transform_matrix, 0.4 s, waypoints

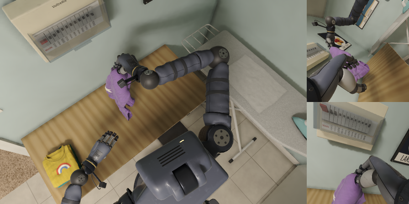R 565 -106 475, 48 29 -83, 87 -27 41, 0, tips 15 37 125, 21 51 126, 3 46 124, -13 47 122, -28 49 110. L 373 104 234, 38 -54 -75, -7 79 -61, 65, tips 15 -7 124, 21 -87 125, 4 -87 125, -13 -87 122, -28 -89 109. Base. Camera 81 70 1266, 30 -24 -92, -62 -78 0
right matrix: 0.103 0.872 0.478 0.565 0.918 -0.268 0.292 -0.106 0.383 0.409 -0.828 0.475; gripper: 0.000; thumb: 0.015 0.037 0.125; index: 0.021 0.051 0.126; middle: 0.003 0.046 0.124; ring: -0.013 0.047 0.122; little: -0.028 0.049 0.110
left matrix: -0.922 -0.068 0.382 0.373 -0.282 0.793 -0.540 0.104 -0.267 -0.605 -0.750 0.234; gripper: 0.065; thumb: 0.015 -0.007 0.124; index: 0.021 -0.087 0.125; middle: 0.004 -0.087 0.125; ring: -0.013 -0.087 0.122; little: -0.028 -0.089 0.109
base: 0.000 0.000 0.000

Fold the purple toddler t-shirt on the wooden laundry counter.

right matrix: 0.175 0.857 0.485 0.573 0.896 -0.343 0.281 -0.099 0.407 0.386 -0.828 0.472; thumb: 0.019 0.072 0.107; index: 0.019 0.029 0.116; middle: 0.005 0.039 0.120; little: -0.028 0.050 0.110
left matrix: -0.856 0.190 0.481 0.361 -0.180 0.762 -0.622 0.084 -0.485 -0.619 -0.618 0.218; index: 0.021 -0.086 0.125
